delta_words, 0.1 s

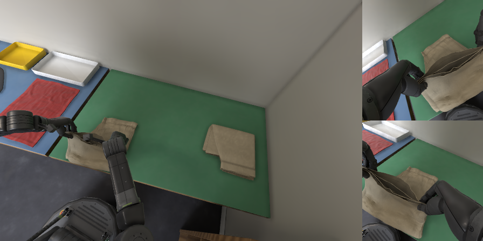R -250 768 322, -39 92 -10, 14 16 98, 0, tips 13 37 126, 17 52 126, 5 51 126, -13 47 122, -27 49 109. L -444 767 370, 13 97 -21, -31 -16 -94, 1, tips 16 -41 123, 21 -58 126, 3 -57 125, -13 -51 121, -28 -53 109. Base. Camera 885, 9 84 54, 99 -11 0

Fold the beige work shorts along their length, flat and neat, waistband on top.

R right 2 down 12 away 8 tipnear 4 tipleft 1t504529488i502485494m500492496r500500500l500500500 L right 1 down 12 away 8 tipnear 4 tipleft 1 close 1t502483492i500512496m501506497r500500500l500500500 B500500500
